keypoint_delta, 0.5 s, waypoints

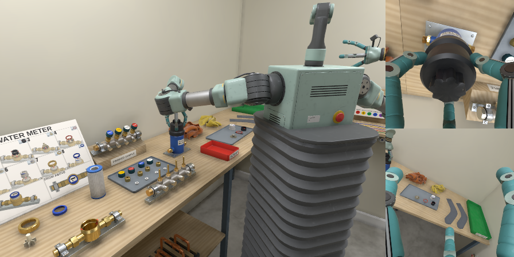R 775 32 1243, -82 7 57, 58 1 82, 142, tips 0 -82 147, 71 41 147, -71 41 147. L -92 414 1245, 0 100 0, 8 0 -100, 69, tips 0 41 146, 39 -23 146, -35 -22 146. Base. Camera 575, 0 33 95, 100 0 0

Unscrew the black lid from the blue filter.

R500500500501500500501500500 L501500499442500508558500491t500504500i503498500m497498500 B500500500
